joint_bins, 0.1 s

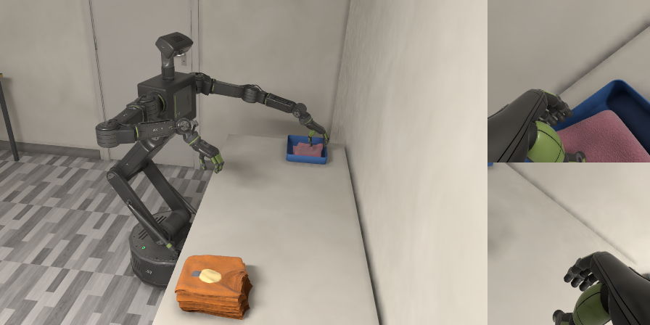R joints 95 85 -94 133 61 -58 46, 418 -289 954, 10 2 -100, 98 19 10, 44, tips 15 17 124, 21 76 125, 4 77 125, -12 77 121, -28 79 109. L joints 75 35 -79 39 61 -44 29, 715 407 842, 8 2 -100, -96 -28 -8, 55, tips 15 -12 124, 21 -82 125, 4 -82 125, -13 -82 122, -28 -85 109. Torso joints 378. Base. Camera 1156 -1681 1827, -34 81 -47, 91 41 4

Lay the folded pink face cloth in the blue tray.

128 128 128 128 128 128 128 118 128 128 128 128 128 128 128 128 128 128 128 128 128 128 128 128 128 128 129 126 129 130 158 128 128 128 128 128 128 128 128 128 128 128 128 128 128 128 128 128 128 128
